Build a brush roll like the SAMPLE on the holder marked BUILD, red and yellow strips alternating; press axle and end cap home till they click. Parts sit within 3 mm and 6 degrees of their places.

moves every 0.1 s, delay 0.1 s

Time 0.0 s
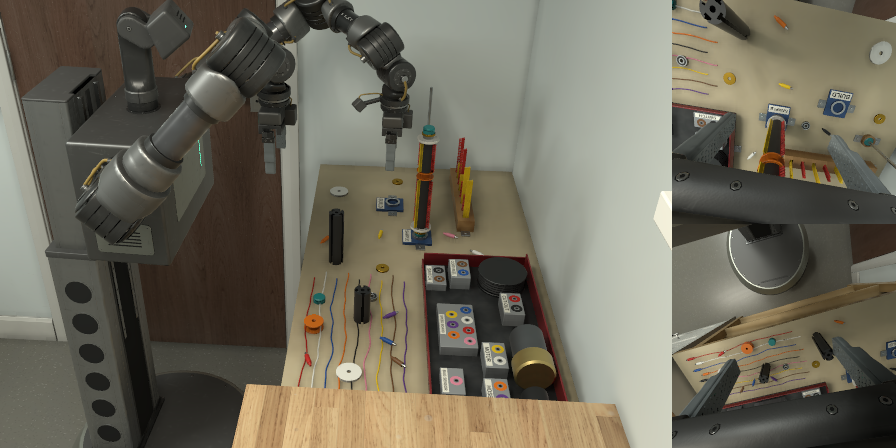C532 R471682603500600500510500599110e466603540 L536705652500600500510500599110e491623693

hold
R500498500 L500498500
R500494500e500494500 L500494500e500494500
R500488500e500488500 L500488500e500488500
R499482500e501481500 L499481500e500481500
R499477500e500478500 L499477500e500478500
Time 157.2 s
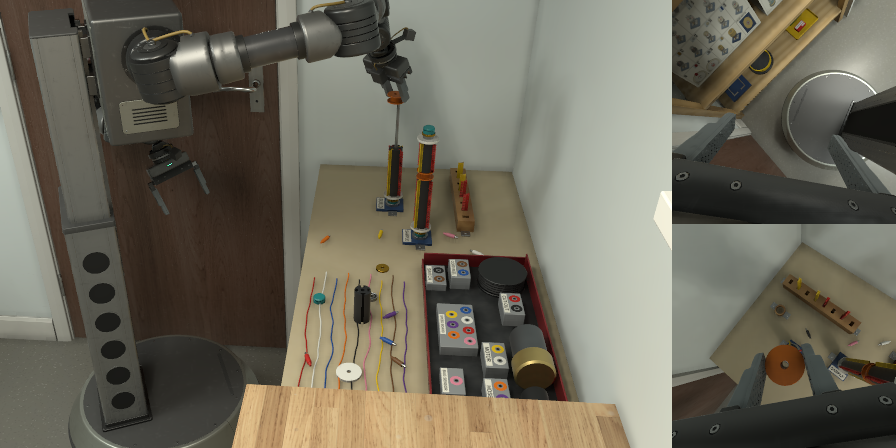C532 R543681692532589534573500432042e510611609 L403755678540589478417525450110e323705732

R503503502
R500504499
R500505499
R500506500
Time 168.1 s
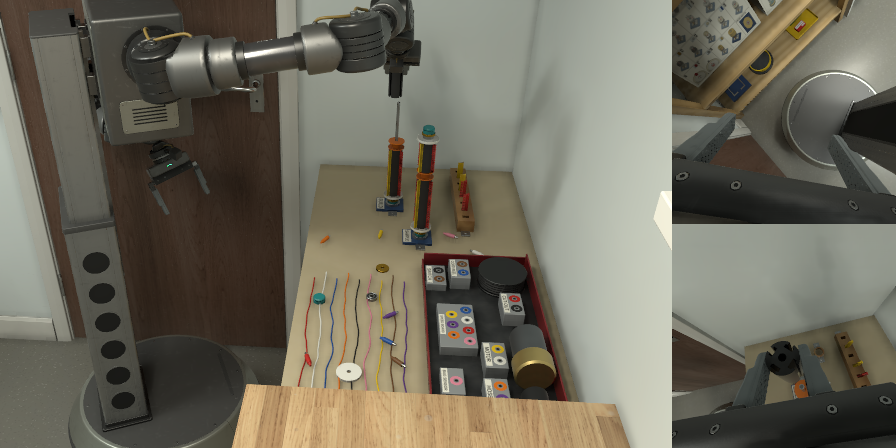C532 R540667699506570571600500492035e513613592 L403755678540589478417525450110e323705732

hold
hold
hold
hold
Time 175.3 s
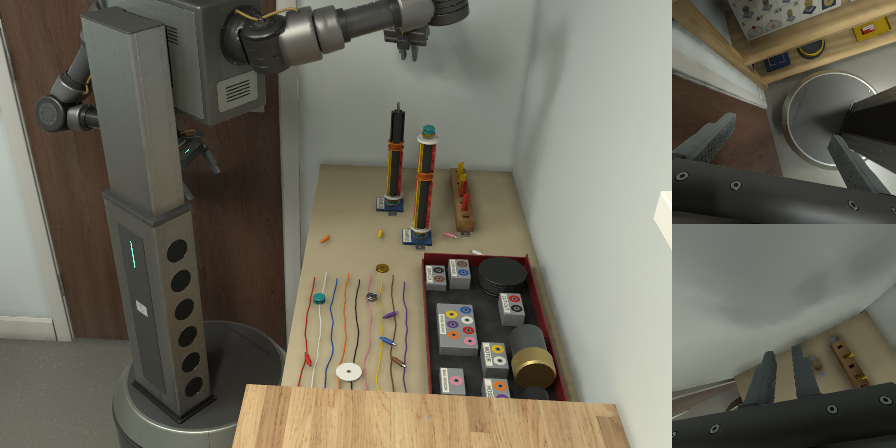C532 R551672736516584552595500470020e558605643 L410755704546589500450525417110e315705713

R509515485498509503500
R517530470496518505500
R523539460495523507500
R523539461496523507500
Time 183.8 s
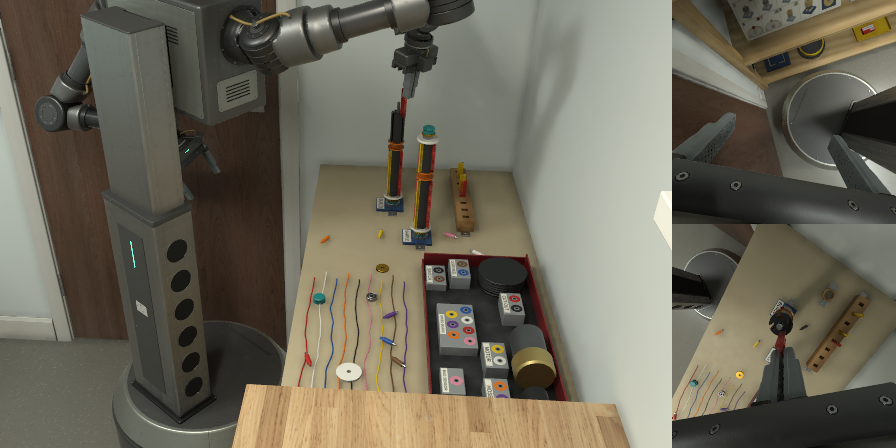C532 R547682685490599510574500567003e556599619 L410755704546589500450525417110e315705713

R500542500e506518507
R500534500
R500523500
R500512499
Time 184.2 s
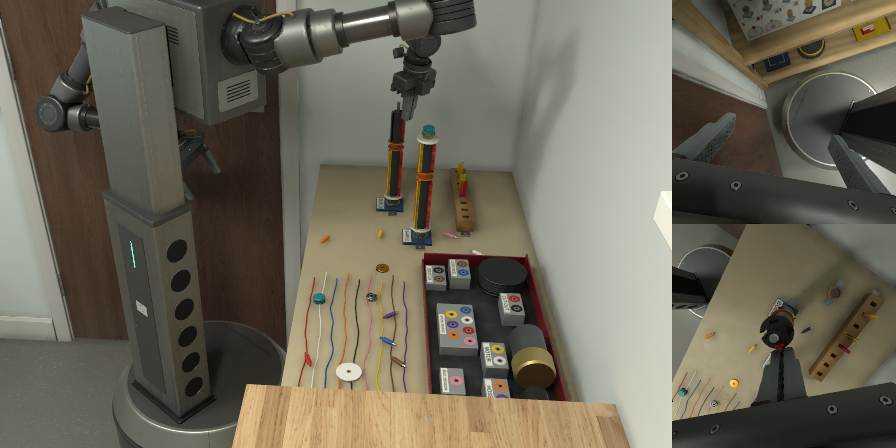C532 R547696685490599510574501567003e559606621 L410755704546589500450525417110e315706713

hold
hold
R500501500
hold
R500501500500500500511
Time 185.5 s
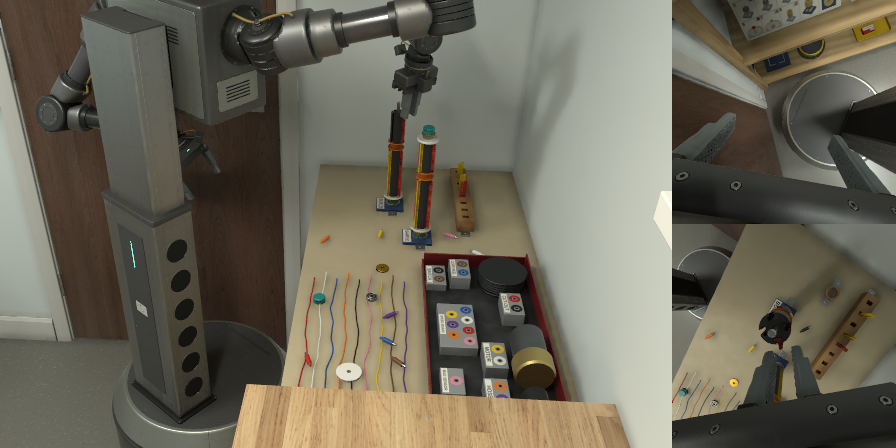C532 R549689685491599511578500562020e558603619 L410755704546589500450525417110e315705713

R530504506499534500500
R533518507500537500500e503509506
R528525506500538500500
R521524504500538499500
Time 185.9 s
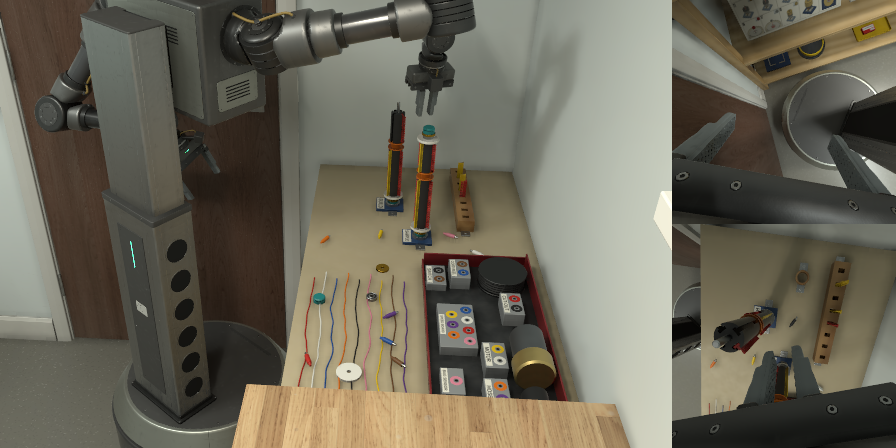C532 R560692687496599513597501524020e558605620 L410755704546589500450525417110e315705713

R517525503500538499500
R517526503500538499500
R519529503500538500500
R519530503500538500500e504516513
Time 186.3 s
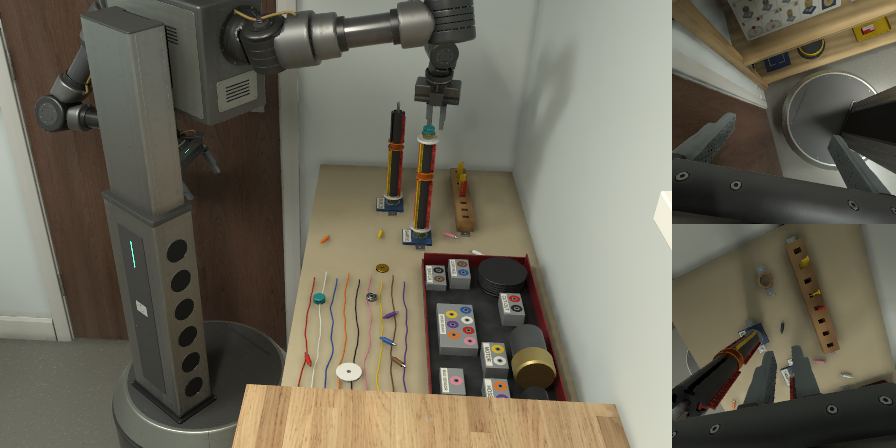C532 R568704689504599513594500466020e560613624 L410755704546589500450525417110e315705713

R519530503500538499500e503515515 Le500500500
R519530503500538499500e503516516
R519531502500537499500e502518517 Le500502498
R519530502500537499500e502520518
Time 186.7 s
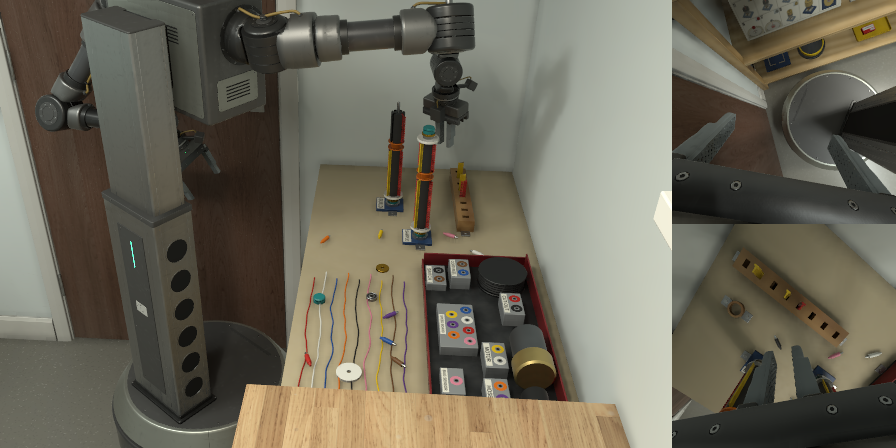C532 R576716690510599509565500424020e561619631 L410755704546589500450525417110e315705714

R519531502500538500500e501521520 Le500502497
R519530503501538500500e500521521
R517530503500537499500
R515529502500535499500
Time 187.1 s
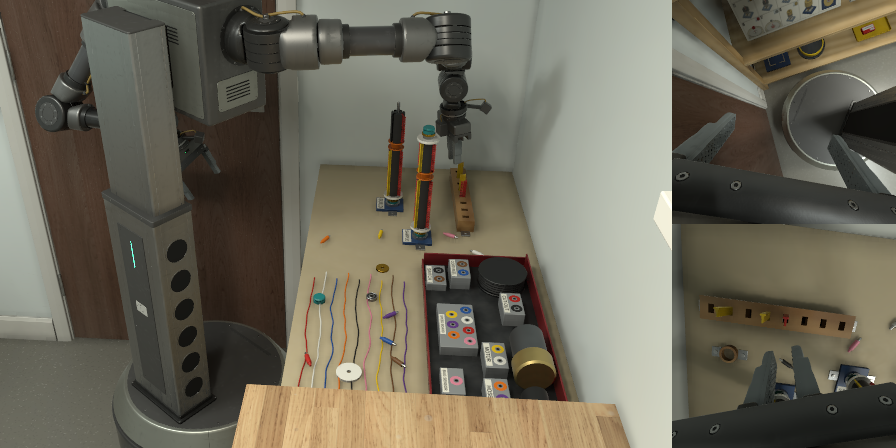C532 R584729691513599502518500402020e561628639 L410755704546589500450525417110e315705714

R511530501500525499500
R507529500500513500500
R503519500
hold
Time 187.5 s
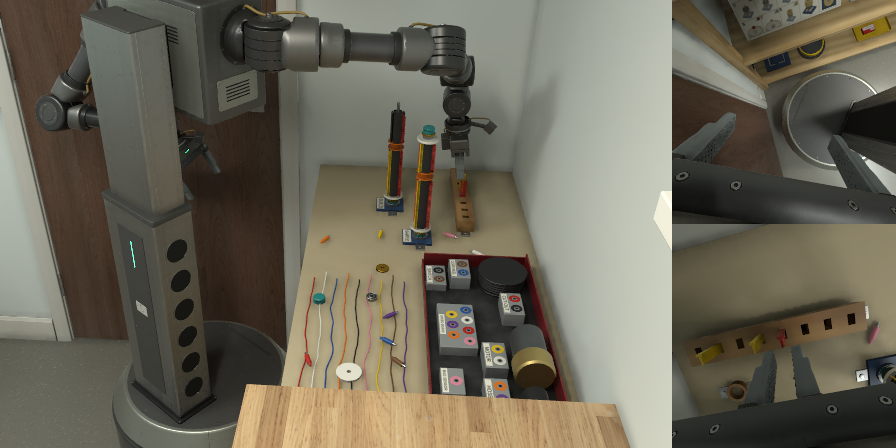C532 R587739691513599499494499400020e560636645 L410755704546589500450525417110e315705714

hold
hold
hold
R500510500
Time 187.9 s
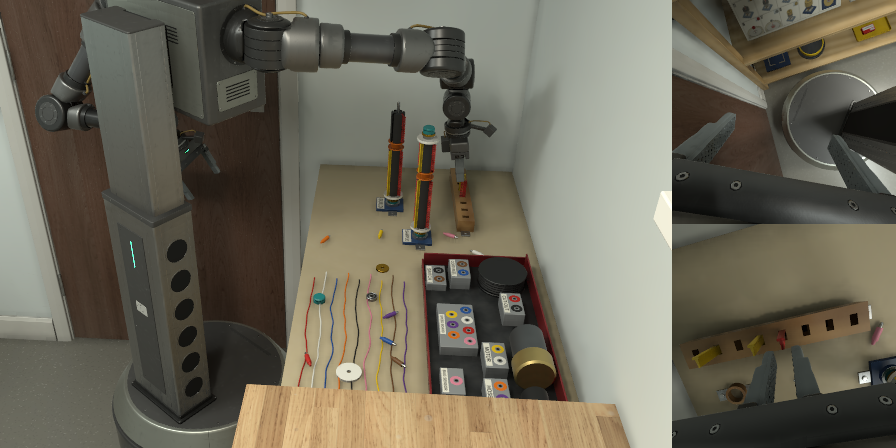C532 R587739691513599499495500400020e560636645 L410755704546589500450525417110e315705714

R500518501
R499517501
R500509501
R500504500
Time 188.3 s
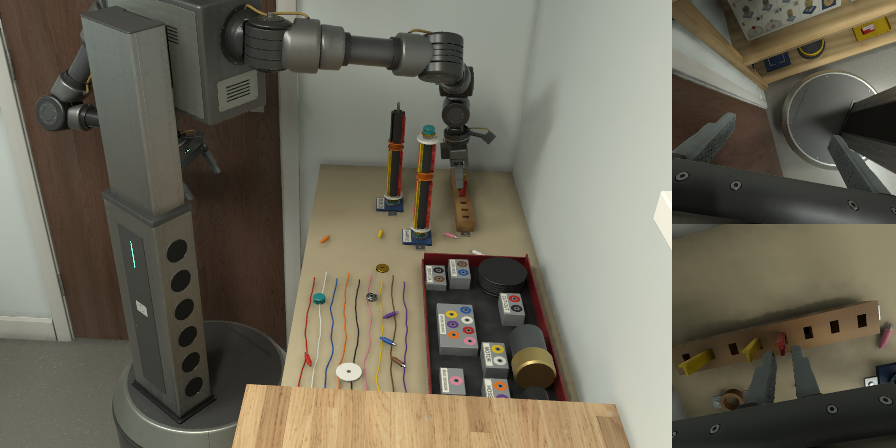C532 R587745692513599499495499400020e560640646 L410755704546589500450525417110e315705714

hold
hold
R500499500500500500480
hold
hold
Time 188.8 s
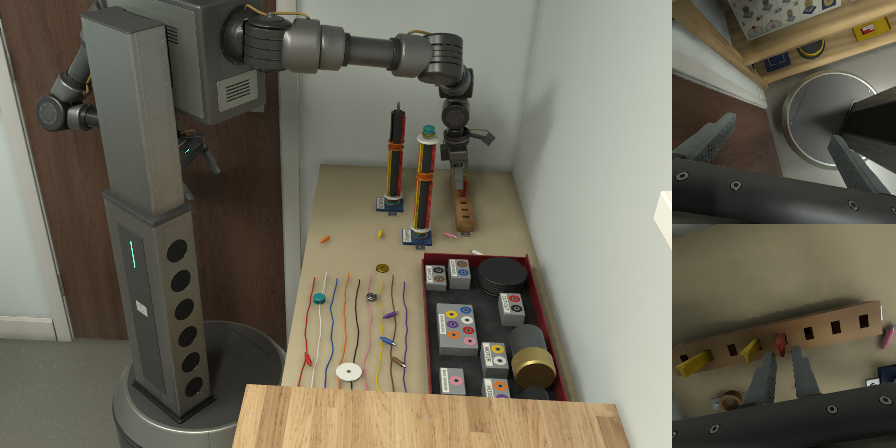C532 R587746692513599499495500400019e560640646 L410755704546589500450525417110e315705714

hold
hold
hold
R500499500
R500490500
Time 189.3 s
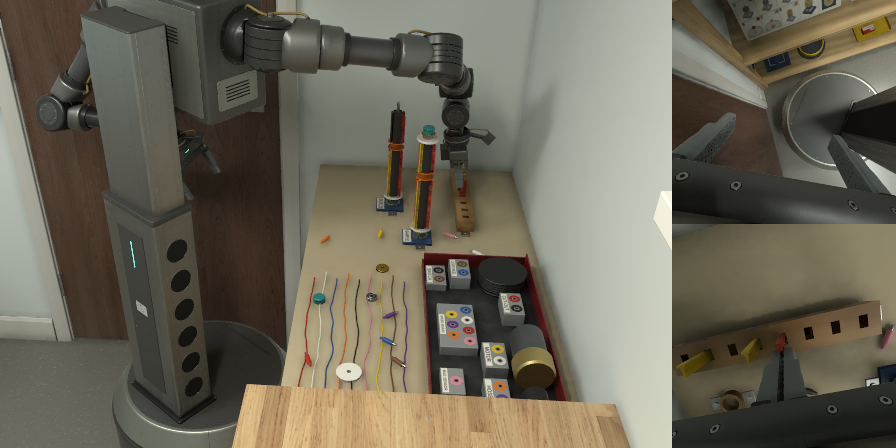C532 R587745692513599499495500400003e560640646 L410755704546589500450525417110e315705714

R500480500
R500474500
R499475499500500500500
R500483500
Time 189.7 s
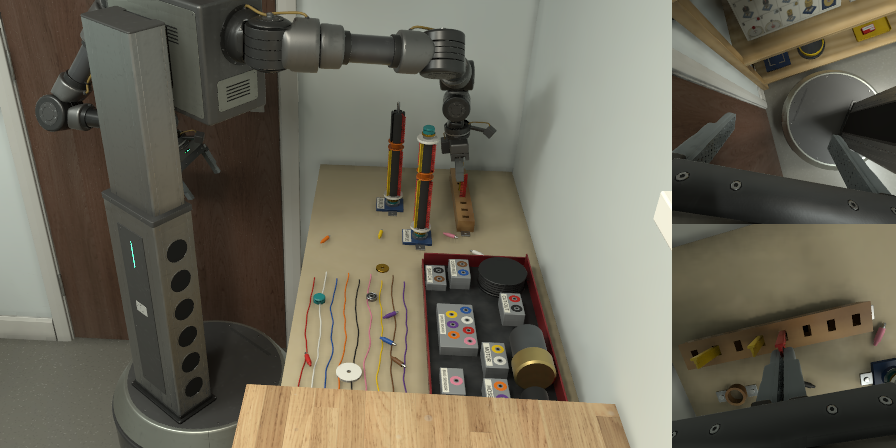C532 R587738692514599499495500400003e561635643 L410755704546589500450525417110e315705714

hold
hold
hold
hold
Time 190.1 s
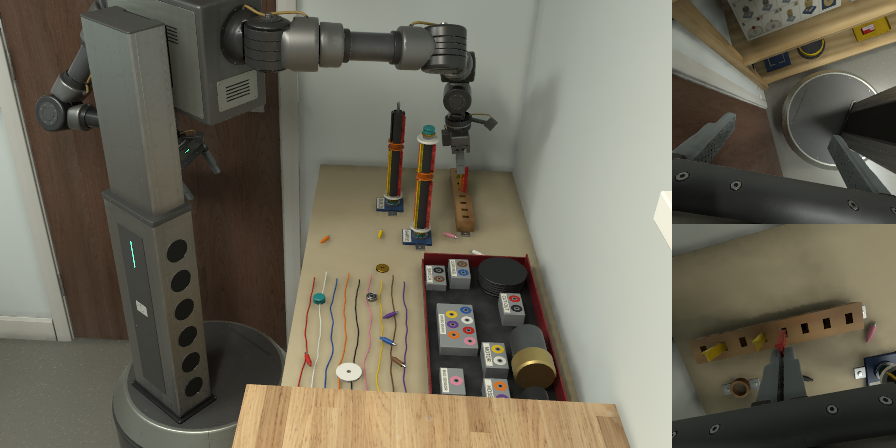C532 R587735692514599499495500400003e561634643 L410755704546589500450525417110e315705714

R490479501500501500500e501483495
R480458502500502500500
R475446503500502500500
R473446503500503500500
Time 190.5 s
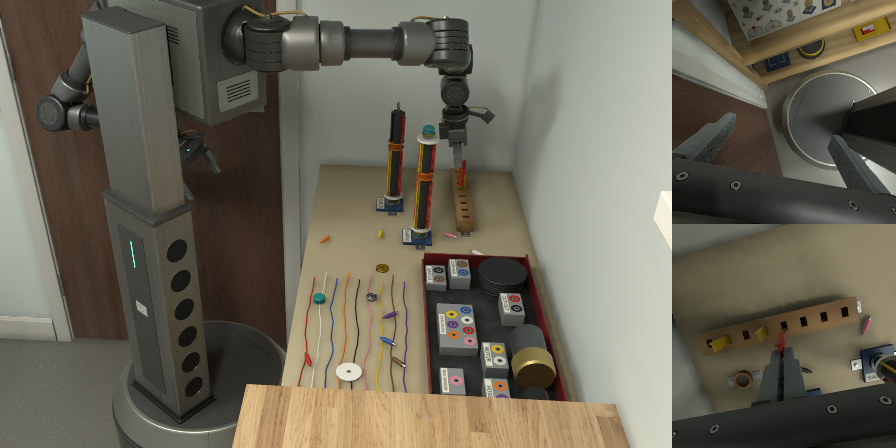C532 R582725692514599499493500400003e561625640 L411755704546589500450525417110e315706714

R473448504500504500500
R472449505499505500500e496462501
R470450506499507501500e492452509
R466450509499510501500e489449513
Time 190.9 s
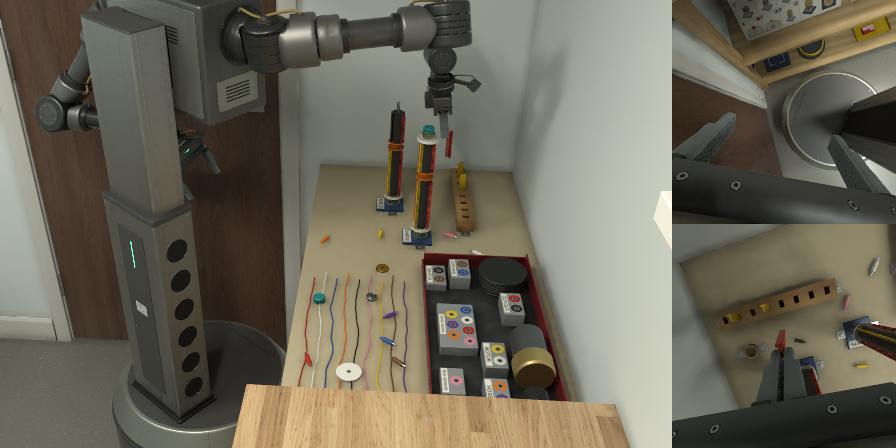C532 R571705694514599499488501401003e560611639 L411755704546589500450525417110e315705714

R462454511499512501500e487454516
R461458515500514500500e484457521
R460464519500517500500e482461527
R459469522500520501500e481468531
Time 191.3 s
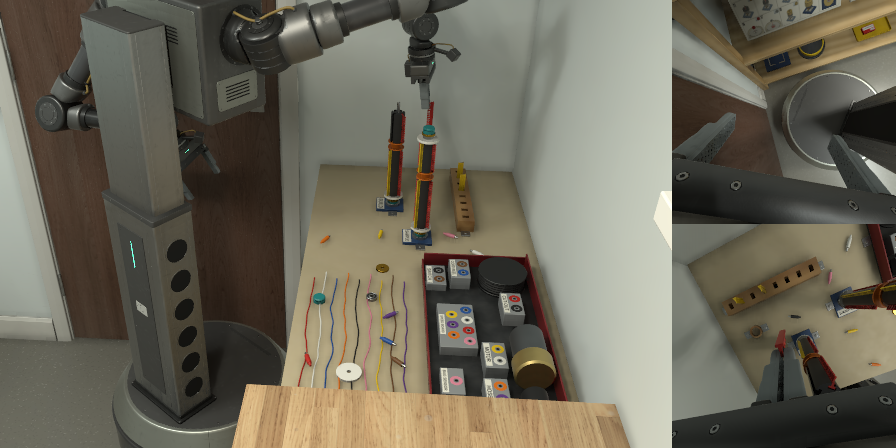C532 R558689698514599497474501404003e556598644 L410755704546589500450525417110e315705714

R460473519499521501500e480470529
R463475512499523501500e481472521
R471476492500526500500e487476501
R478478476500527500500e490475484
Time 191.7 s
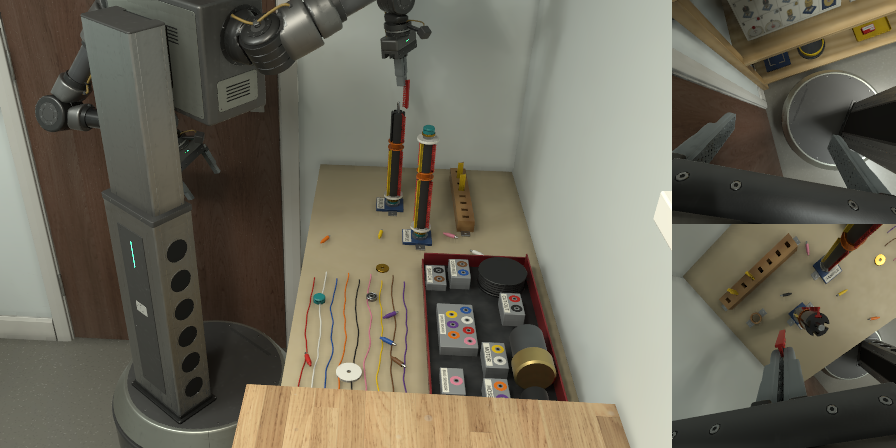C532 R543677705512599492447500415003e548585655 L410755704546589500450525417110e315705714

R488490475500520501500e495484482
R495502485500510501500
R499509495
R500508499
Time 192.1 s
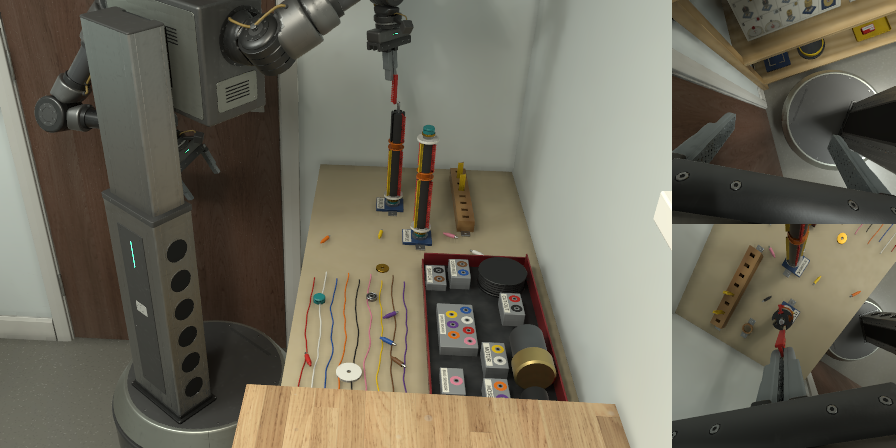C532 R537673697509599490426500433003e546579650 L410755703546589500450525417110e315706713

R500505499
R500502498
R500501498
hold
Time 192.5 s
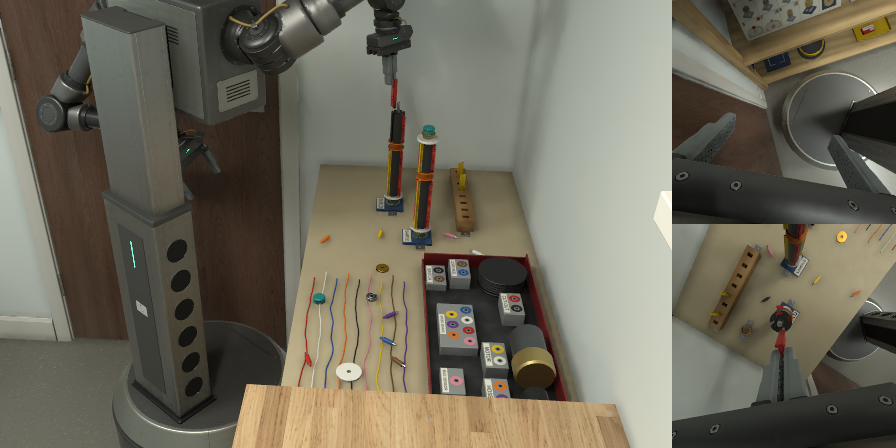C532 R537675696509599490426500433003e547580650 L410755704546589500450525417110e315706713

hold
hold
hold
R501501500500501500500
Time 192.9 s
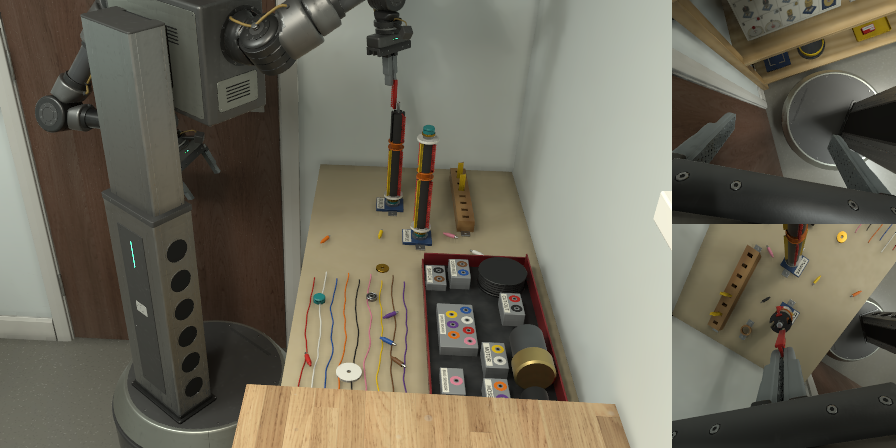C532 R537675696509599490426500433003e547580650 L410755704546589500450525417110e315706713

R501503500
R501506501
R500507501
R500505500
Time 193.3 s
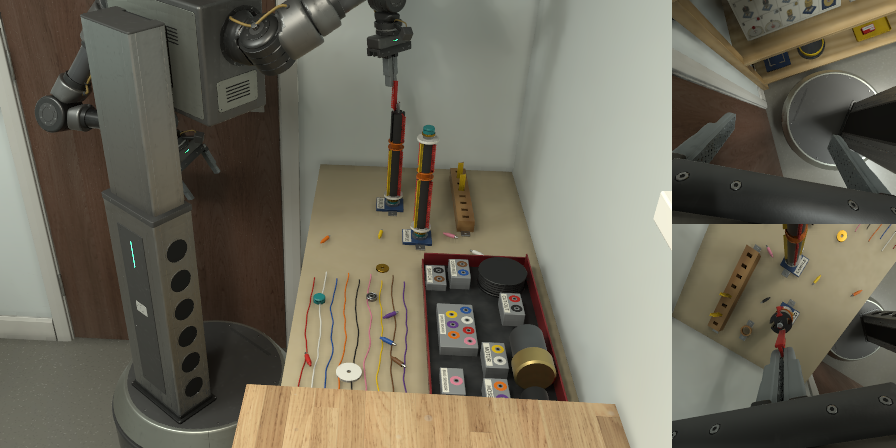C532 R537676697509599490426500433003e547581651 L410755704546589500450525417110e315706713

hold
hold
R500500500
hold
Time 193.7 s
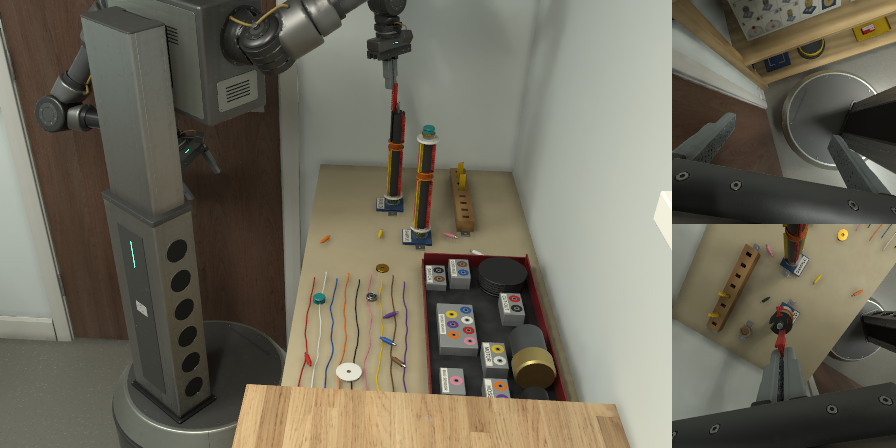C532 R537678696509599489426500433003e547582651 L410755704546589500450525417110e315706713

hold
R500517500
R500533500
R500542500
R500539500e508523512
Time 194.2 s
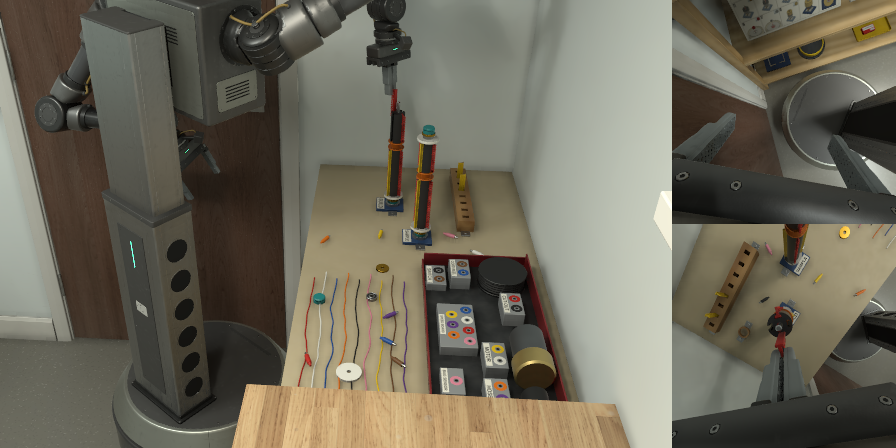C532 R537686696509599489426500433003e550589655 L410755704546589500450525417110e315706713

R500529500
R499517500
R499507500
hold
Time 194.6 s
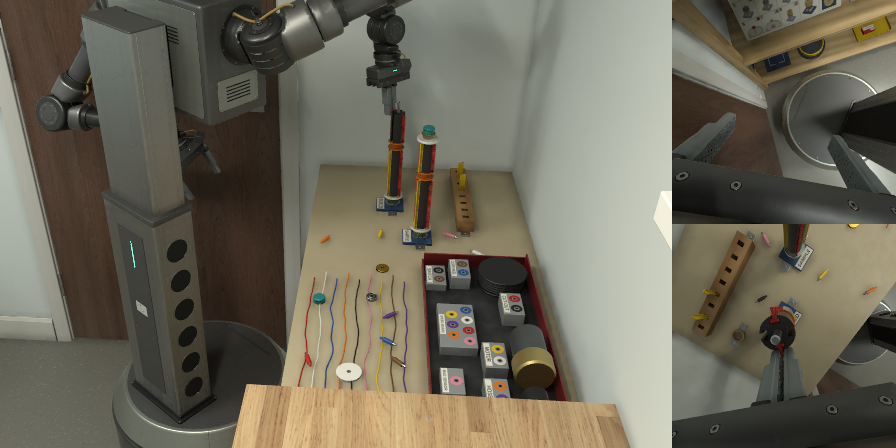C532 R537696697509599489426500433003e552594657 L410755704546589500450525417110e315705714

hold
R500501500500499500511
hold
R500501500500500500500
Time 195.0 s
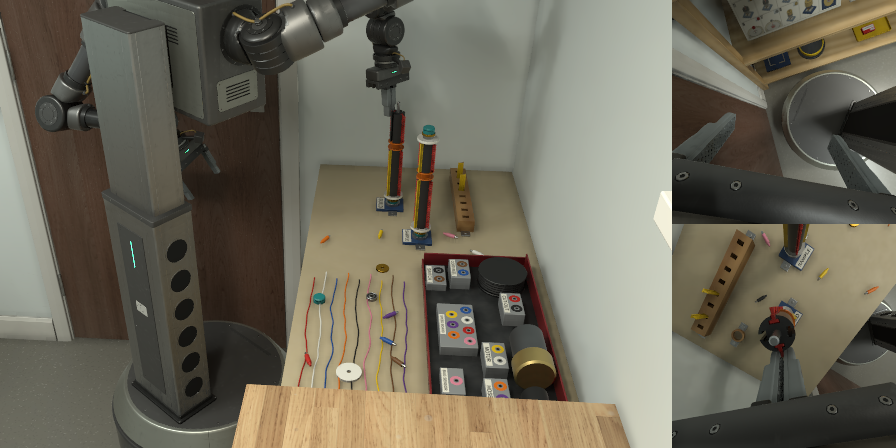C532 R537697697509599490426500433012e552594657 L410755704546589500450525417110e315705714

hold
R500497500
R500485501
R502474504500499500506
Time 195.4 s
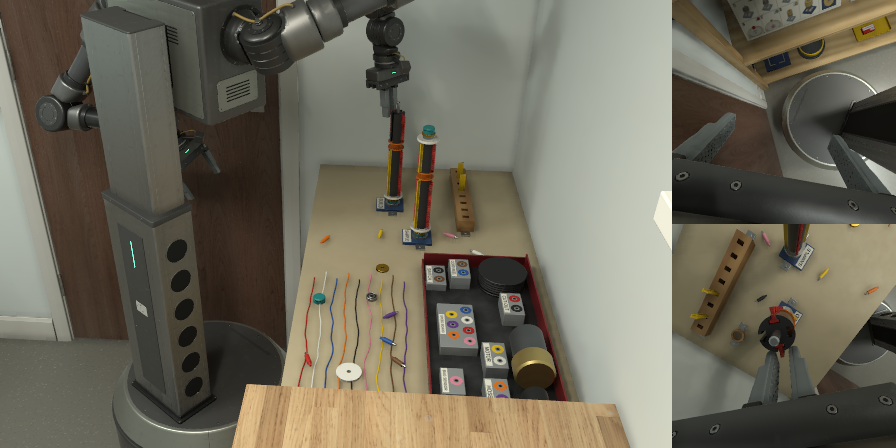C532 R537696697509599489426500433014e551593657 L410755704546589500450525417110e315705714

R514473512500492500500
R529484519500484500500
R543502517500479500500
R551518510500478500500e510520495
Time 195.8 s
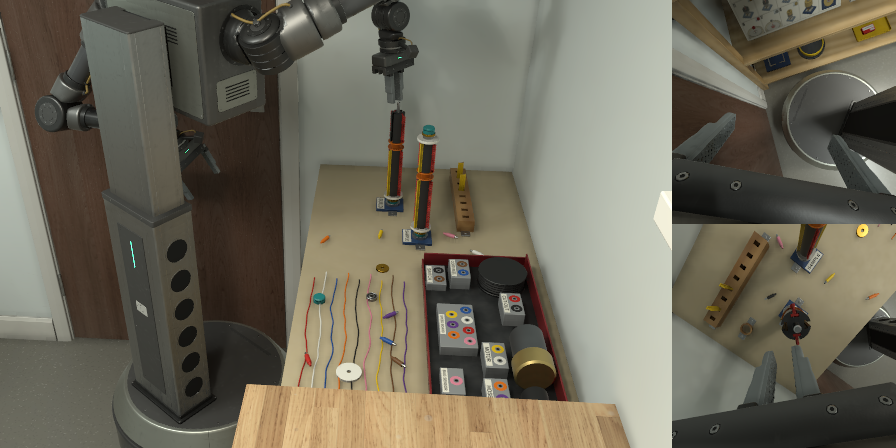C532 R544687702511599491436500423020e550590656 L410755704546589500450525417110e315705714

R547528502500481500500e513527493
R538532498500484500500e513531494
R531536497500486499500e512533495
R530540497501486499500e512538494
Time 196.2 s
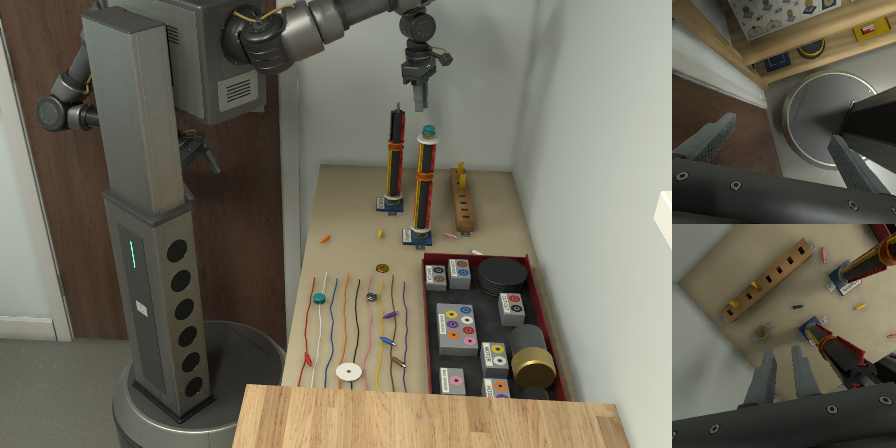C532 R562698703512599494457499410020e555602654 L411755704546589500450525417110e315705714

R531543497501486499500e511540494
R532545496500486499500e509541495
R532546496500487500500e507541496
R532545496500487500500e504536500
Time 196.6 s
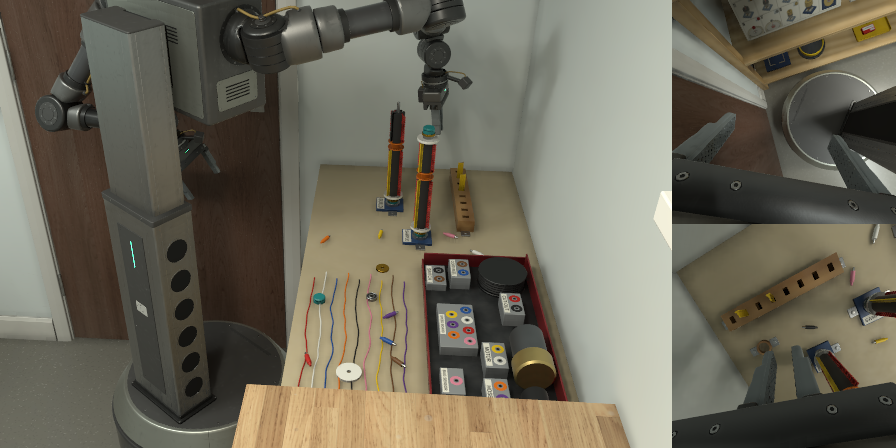C532 R574715702513599496475499403020e559618652 L410755704546589500450525417110e315705714

R531544497501487499500e502535501
R528543497501487499500e500535501
R519539498501491499500
R511533498
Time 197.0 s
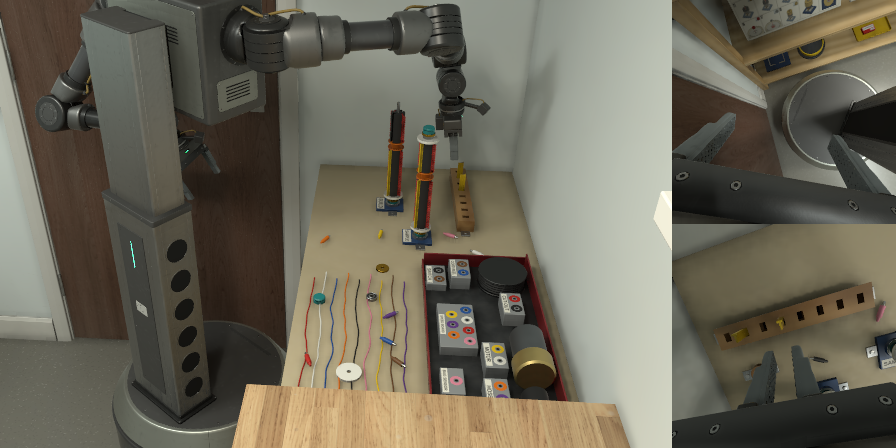C532 R586732701513599499492500400020e559631654 L410755704546589500450525417110e315706714

R504521500
R501508500500500500500
hold
hold
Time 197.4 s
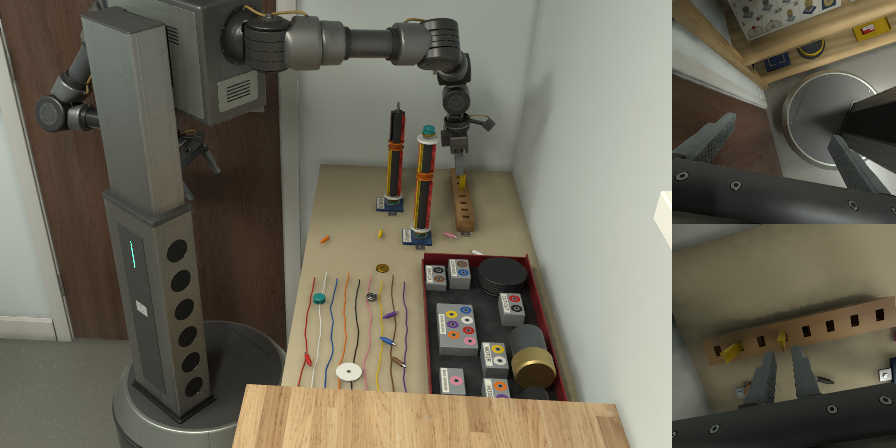C532 R587740700514599499494500400020e559635655 L410755704546589500450525417110e315706713

hold
R499510500
R499518500
R499518500
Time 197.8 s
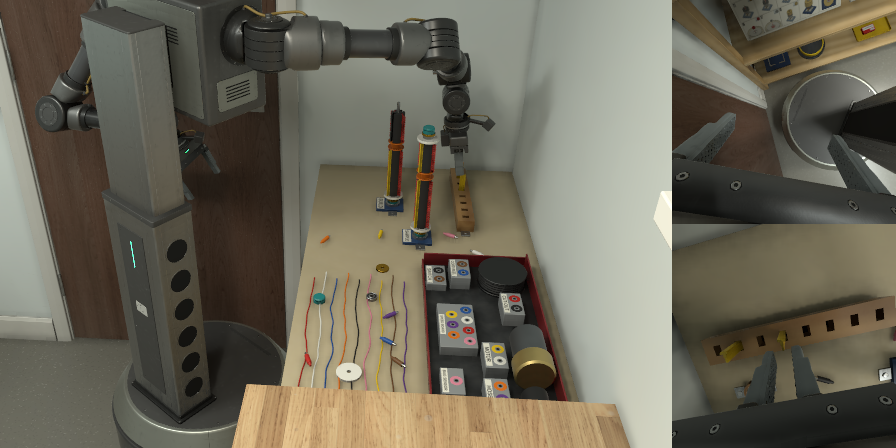C532 R587742700514599499494500400020e558637656 L410755704546589500450525417110e315706714

R500510501
hold
hold
hold
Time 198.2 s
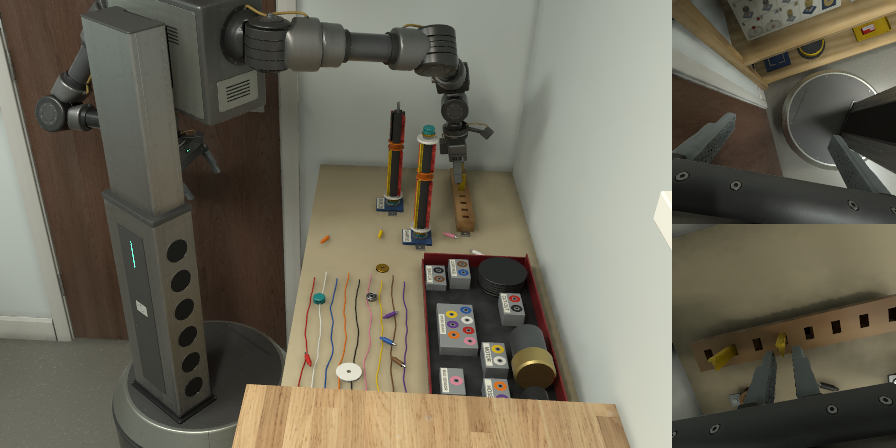C532 R587746701514599499494500400020e558639657 L410755704546589500450525417110e315706714

R500500500500500500480
hold
hold
hold
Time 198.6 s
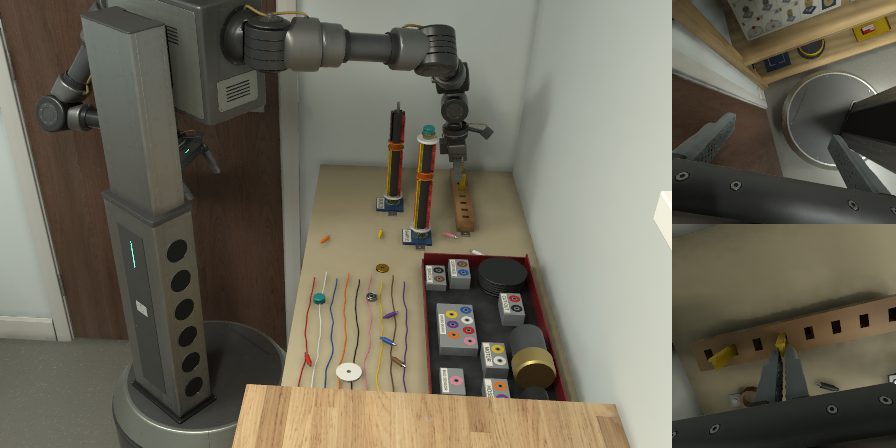C532 R587746701514599499494500400003e558639657 L410755704546589500450525417110e315706714

hold
hold
R500494500
R500485500
R500476500
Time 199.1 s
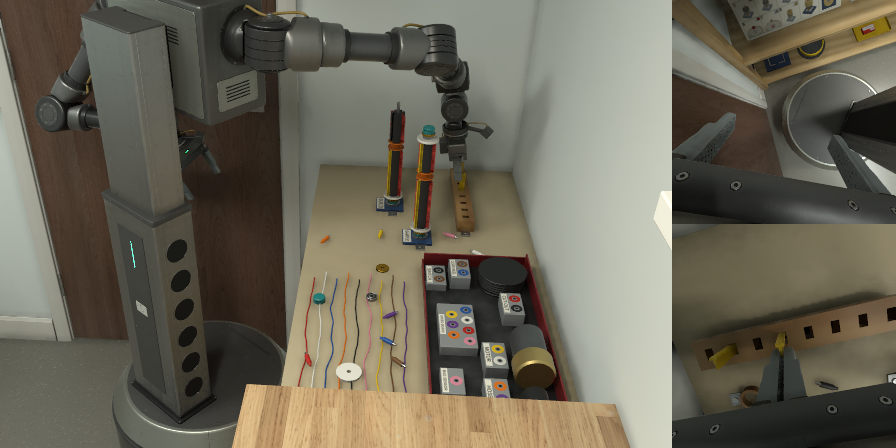C532 R587744701514599499494500400003e558639656 L410755704546589500450525417110e315706714

R500473499
R500479499
R500489500
hold
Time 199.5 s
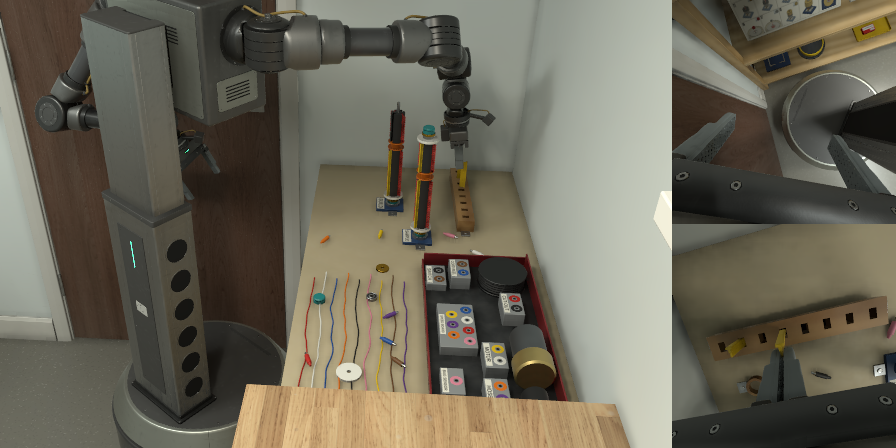C532 R587735700514599499494500400003e559632653 L410755704546589500450525417110e315706714

hold
hold
R492482499500514500500
R486463498500529500500
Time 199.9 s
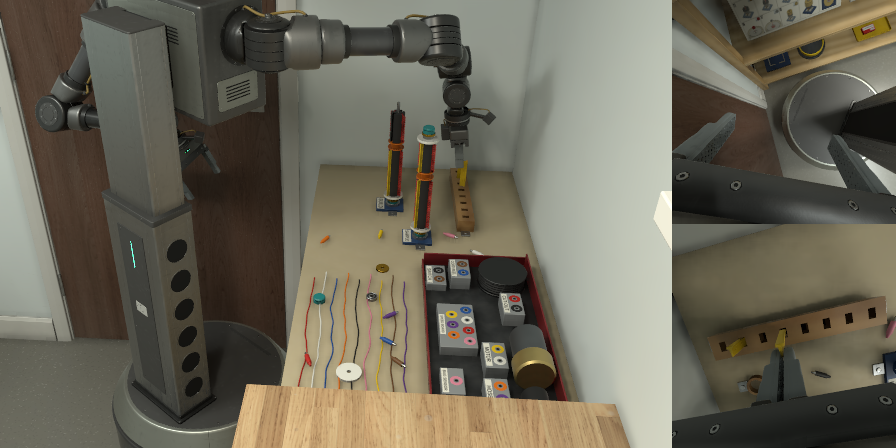C532 R587735700514599499493500400003e559632654 L410755704546589500450525417110e315706714

R482452497500537500500e501472495
R481452497499537500500
R481452497499538500500e498469500
R481453497499538500500e496465501
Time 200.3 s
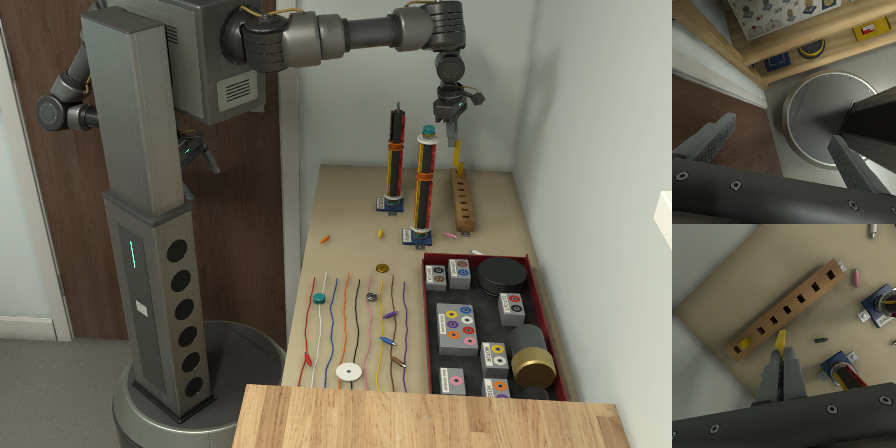C532 R579714699512599492442500419003e559620651 L410755704546589500450525417110e315705714

R481452497500538500500e494460502
R480452497500538501500e491456503
R479452497499538501500e490458502
R479453497499539501500e489460500
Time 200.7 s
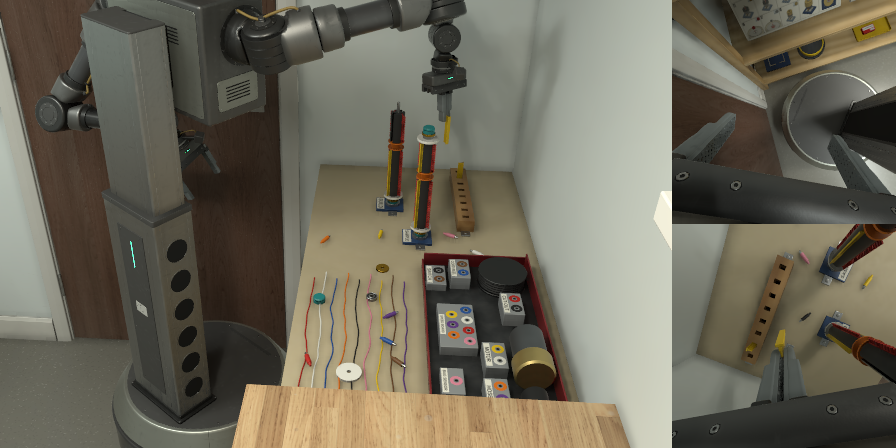C532 R571696698506599488409500458003e556604651 L410755704546589500450525417110e315706713

R479453497499539500500e488461497
R479454497500539500500e487462496
R479457498500538500500e486464495
R479459498500538501500e486466493
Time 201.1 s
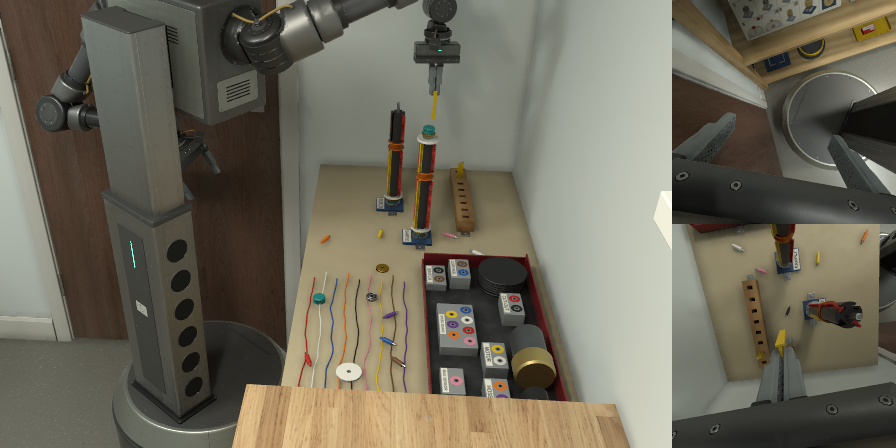C532 R564680697500599486400501504003e553593650 L410755704546589500450525417110e315705714

R475459498499537501500e486470490
R471463498500537501500e488475487
R470486497500538500500e497491486
R474512497500536500500
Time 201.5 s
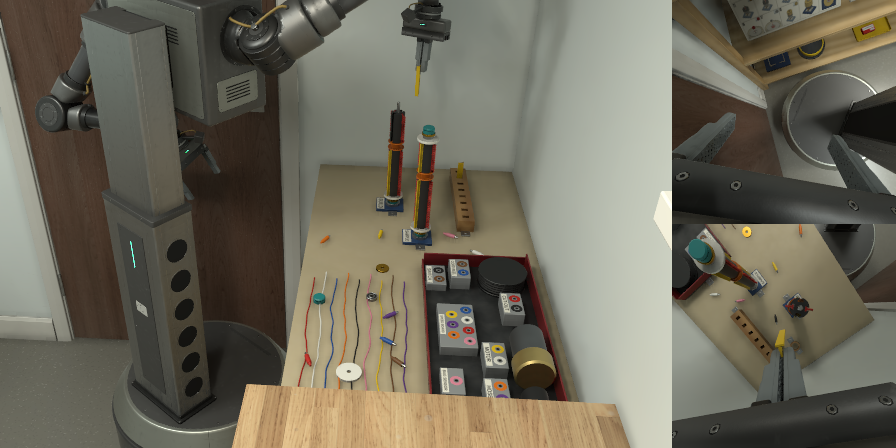C532 R552665696492599489419500558003e547580645 L410755704546589500450525417110e315706713

R484524498500524501500
R494522500
R498515501
R498510501
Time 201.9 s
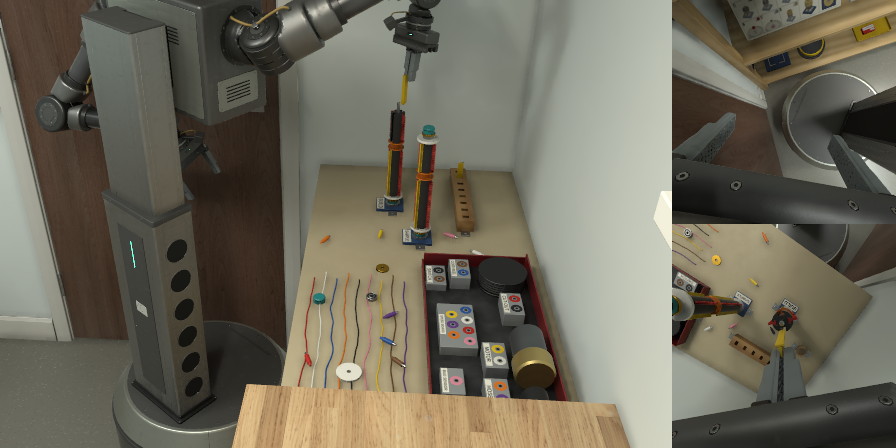C532 R548673696489599491433500574003e551585643 L411755704546589500450525417110e315706714

R498505500500500499500
R499503499
hold
hold
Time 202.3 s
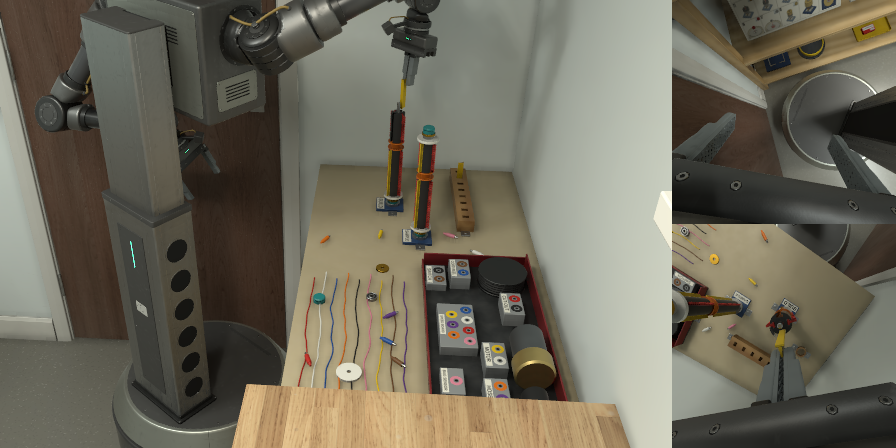C532 R548675696490599491433500574003e551587643 L410755704546589500450525417110e315706714

hold
hold
hold
R500502501
